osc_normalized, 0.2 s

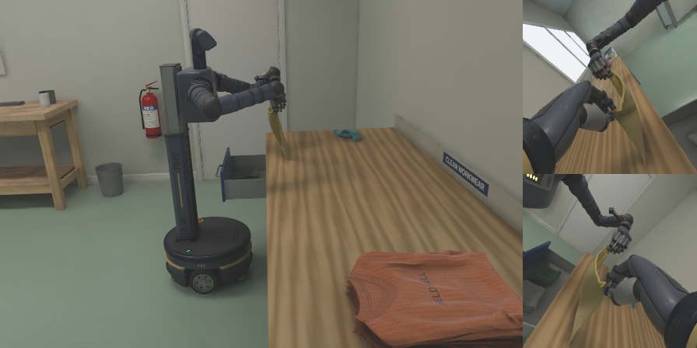R 446 -212 1056, 3 42 -91, -2 91 42, 0, tips 17 43 122, 22 59 126, 4 52 124, -13 50 122, -28 53 110. L 439 18 1056, 6 -42 -91, -3 91 -42, 0, tips 15 -46 121, 21 -58 125, 4 -54 124, -13 -52 122, -27 -55 109. Base. Camera 479 -2319 1490, -5 94 -34, 100 4 -4

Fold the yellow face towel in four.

[-0.059, 0.001, 0.099, 0.014, 0.040, 0.013, 1.00, 0.000, 0.000, 0.000, 0.000, 0.000, 0.000, 0.000, 0.000, 0.000, 0.000, 0.000, 0.000, 0.000, 0.000, 0.000, -0.063, 0.003, 0.101, -0.016, 0.046, -0.022, 1.00, 0.000, 0.000, 0.000, 0.000, 0.000, 0.000, 0.000, 0.000, 0.000, 0.000, 0.000, 0.000, 0.000, 0.000, 0.000, 0.000, 0.000, 0.000]
